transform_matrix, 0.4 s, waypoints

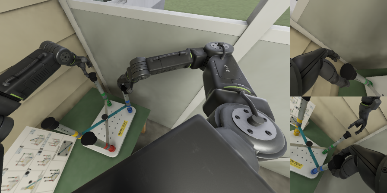R 460 -109 413, 4 -6 -100, 84 55 0, 28, tips 13 19 104, 19 60 105, 5 60 105, -8 36 47, -19 35 43. L 674 35 446, 2 -4 -100, -93 37 -3, 68, tips 12 1 105, 20 -80 105, 5 -79 105, -8 -34 55, -18 -33 50. Base. Camera 117 -36 830, 49 -28 -82, -49 -87 0
right matrix: -0.545 0.837 0.043 0.460 0.835 0.547 -0.063 -0.109 -0.076 0.002 -0.997 0.413; gripper: 0.028; thumb: 0.013 0.019 0.104; index: 0.019 0.060 0.105; middle: 0.005 0.060 0.105; ring: -0.008 0.036 0.047; little: -0.019 0.035 0.043
left matrix: -0.374 -0.927 0.019 0.674 -0.927 0.373 -0.040 0.035 0.030 -0.032 -0.999 0.446; gripper: 0.068; thumb: 0.012 0.001 0.105; index: 0.020 -0.080 0.105; middle: 0.005 -0.079 0.105; ring: -0.008 -0.034 0.055; little: -0.018 -0.033 0.050
base: 0.000 0.000 0.000

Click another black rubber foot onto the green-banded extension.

right matrix: -0.594 0.804 0.014 0.519 0.804 0.594 -0.001 -0.108 -0.009 0.011 -1.000 0.434; gripper: 0.013; thumb: 0.014 0.038 0.099; index: 0.019 0.050 0.103; middle: 0.005 0.050 0.102; little: -0.018 0.036 0.043
left matrix: -0.374 -0.927 0.018 0.674 -0.927 0.373 -0.040 0.035 0.030 -0.032 -0.999 0.446; middle: 0.005 -0.080 0.105; little: -0.017 -0.033 0.049
